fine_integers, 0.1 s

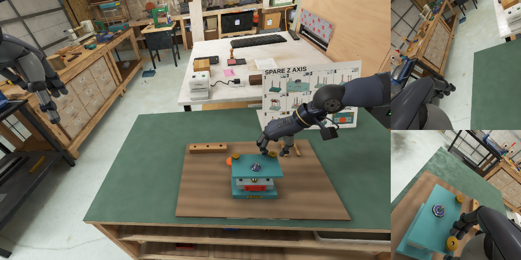R 463 -257 173, 0 -1 -100, 65 76 -1, 32, tips 15 23 125, 23 70 126, 6 70 125, -10 41 65, -22 39 59. L 584 221 497, 0 0 -100, -100 0 0, 96, tips 15 12 123, 21 -106 124, 4 -106 125, -13 -107 122, -28 -104 102. Base. Camera 188 97 646, 72 -26 -64, -44 -89 -13
46314,-25732,17349,10897,29451,-126,3197,1494,2315,12460,2325,7015,12577,583,7010,12522,-1023,4119,6459,-2179,3926,5855,58355,22145,49692,22212,-22211,3,9600,1509,1200,12309,2107,-10565,12424,401,-10619,12530,-1251,-10691,12154,-2811,-10437,10222,0,0,0

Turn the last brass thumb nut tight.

46334,-25738,17334,6958,30613,-122,3222,1481,2329,12460,2324,7022,12575,582,7017,12519,-1023,4019,6559,-2151,3928,5863,58363,22143,49697,22213,-22209,3,9600,1509,1200,12309,2107,-10565,12424,401,-10619,12530,-1252,-10691,12154,-2811,-10438,10222,1,0,2
